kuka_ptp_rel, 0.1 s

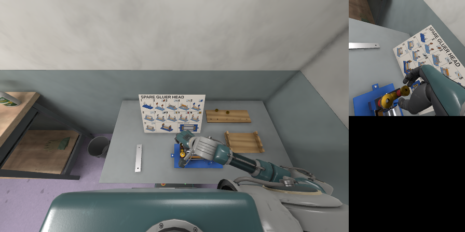R joints 8 49 -58 134 12 -62 33, 306 -47 162, 0 -2 -100, 77 63 -1, 35, tips 15 22 124, 23 72 126, 6 71 125, -10 41 65, -22 40 58. Torso joints 890. Base. Head 0 60. Camera 118 -5 795, 51 0 -86, 0 -100 0

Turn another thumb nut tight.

PTP_REL {A1 6.02, A2 1.43, A3 -3.94, A4 -2.15, A5 11.07, A6 3.59, A7 -13.10}
GRIP(34.9)
SET_ring({ring_x 0.0, ring_y -1.0, ring_z 1.1})
